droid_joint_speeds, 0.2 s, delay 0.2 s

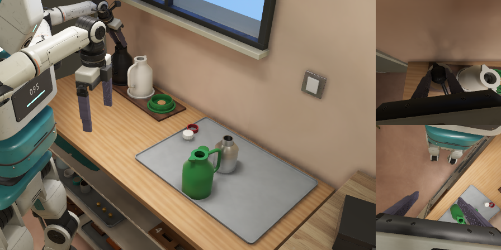R joints 136 17 -99 90 -47 95 -108, 371 -34 434, 0 0 -100, 0 100 0, 128. L joints 88 129 -88 71 -95 63 12, 59 874 226, 17 45 -88, 93 -37 0, 44. Torso joints 395. Base. Camera 836 -930 1107, -18 80 -58, 97 25 5

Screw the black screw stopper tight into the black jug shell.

[0.00, 0.00, 0.00, 0.00, 0.00, 0.00, 0.00, 0.00, 0.18, -0.49, 0.18, -1.31, 0.59, 0.69, -2.32, 0.73, 0.000, 0.000, 0.000, 0.00]
